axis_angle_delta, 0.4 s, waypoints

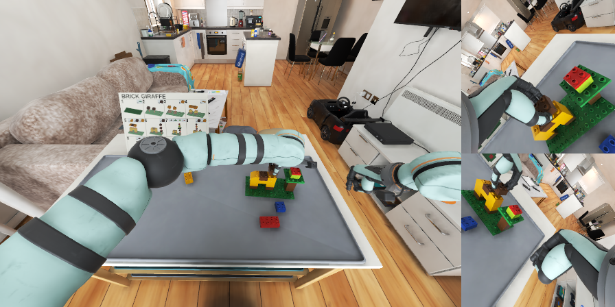R 459 -362 158, 1 0 -100, 99 10 1, 0, tips 17 37 68, 14 40 104, 5 37 62. L 566 -161 128, -1 0 -100, -100 9 1, 30, tips 13 -17 105, 18 -60 106, 3 -60 105. Base. Head 0 31. Camera 188 -3 554, 73 0 -68, 0 -100 0

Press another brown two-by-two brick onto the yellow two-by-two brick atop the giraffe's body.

right position: 0.0 0.0 0.0; thumb: 0.0 0.0 0.0; index: 0.0 0.1 0.1; middle: 0.0 0.0 0.1
left position: 0.0 -0.1 -1.5; rotation: 0.02 0.97 0.23 0.7; gripper: 2.7; thumb: -0.1 -0.2 0.0; index: 0.0 0.1 0.0; middle: 0.0 0.1 0.0
base: 0.0 0.0 0.0
